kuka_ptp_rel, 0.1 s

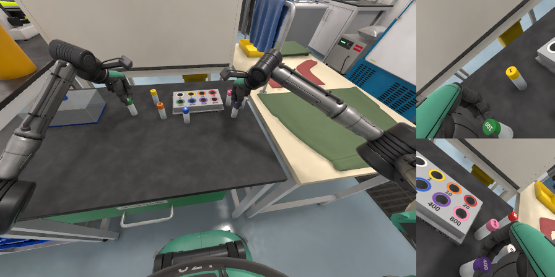R joints 68 47 -55 101 45 -77 45, 602 -199 893, -1 0 -100, 100 0 -1, 17, tips 15 31 124, 23 62 125, 6 63 125, -10 42 56, -22 41 51. L joints 58 32 -30 89 34 -84 24, 648 232 914, 1 0 -100, -100 0 -1, 18, tips 15 -28 125, 24 -62 125, 6 -60 126, -10 -41 57, -21 -40 52. Torso joints 208. Base. Head -8 42. Camera 154 -11 1250, 61 -10 -78, -14 -99 2

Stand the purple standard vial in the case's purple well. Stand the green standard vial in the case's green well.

R: GRIP(2.4)
R: SET_little({little_x -0.6, little_y 1.4, little_z -0.1})
L: PTP_REL {A1 1.77, A2 -0.65, A3 0.01, A4 -0.27, A5 0.16, A6 -1.66, A7 -0.01}
L: GRIP(2.7)
L: SET_little({little_x -0.4, little_y -1.0, little_z -1.1})
